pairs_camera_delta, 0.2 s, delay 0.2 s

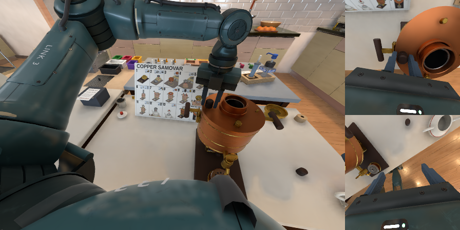R 409 104 213, -1 71 70, 87 35 -34, 98. L 128 -43 398, 0 71 71, 92 28 -27, 31. Base. Head 22 45. Camera 506, 0 -71 -70

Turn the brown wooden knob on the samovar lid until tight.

R: position x=+0 y=+0 z=+0 | L: position x=+0 y=+0 z=+0 rotation rx=+0.0 ry=+0.0 rz=+0.1 grip=-13 | base forward=+0 left=+0 turn_left=+0.0
